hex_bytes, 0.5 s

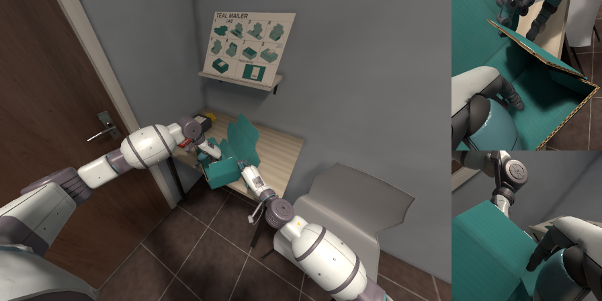R 76 564 455, -24 55 80, -36 -82 45, 32, tips 21 22 153, 21 94 155, 9 54 93. L -88 609 514, -23 97 -2, -96 -23 -13, 68, tips 21 2 153, 21 -118 155, 9 -54 93. Base. Head 18 44. Camera 1425, 0 69 72, 100 0 0

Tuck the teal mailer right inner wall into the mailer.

7E385D8547FF8107E2BB18008008008008008008008008008037F982080780D7F56B0800800800800800800800800800800800800800800
